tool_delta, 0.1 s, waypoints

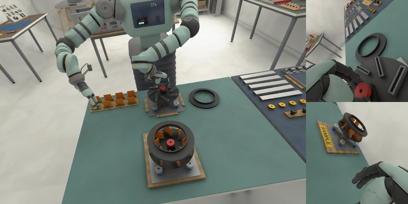R -320 472 532, 0 100 0, 60 0 -80, 42, tips 13 12 104, 20 66 105, 6 67 105. L -2 530 691, 0 100 0, -91 0 -41, 22, tips 13 -22 104, 19 -57 105, 6 -56 105. Base. Camera 644, -7 67 74, 99 10 0

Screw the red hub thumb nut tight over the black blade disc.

R500500499500500499499t500500500i500500500m500500500 L500500500501500573486t501489497i500507498m500505498 B500500500
